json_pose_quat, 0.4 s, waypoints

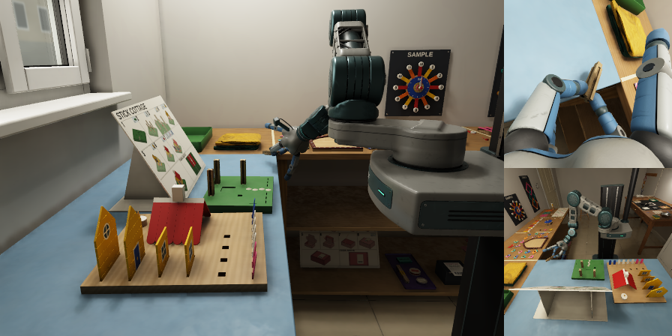R 383 -522 52, 54 -63 -56, -76 -65 0, 10, tips 0 -13 156, 109 0 151, 0 15 157, -100 0 154. Base. Camera 376 774 382, 8 -95 -29, -100 -8 -1
{"arm": {"position": [0.383, -0.522, 0.052], "rotation": [0.197, 0.801, -0.371, 0.426], "gripper": 0.010, "thumb": [0.000, -0.013, 0.156], "index": [0.109, 0.000, 0.151], "middle": [0.000, 0.015, 0.157], "ring": [-0.100, 0.000, 0.154]}, "base": [0.000, 0.000, 0.000]}

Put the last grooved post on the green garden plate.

{"arm": {"position": [0.383, -0.517, 0.091], "rotation": [0.145, 0.854, -0.376, 0.329], "gripper": 0.000, "thumb": [0.000, 0.004, 0.145], "index": [0.107, 0.000, 0.151], "middle": [0.000, -0.012, 0.139], "ring": [-0.097, 0.000, 0.155]}}
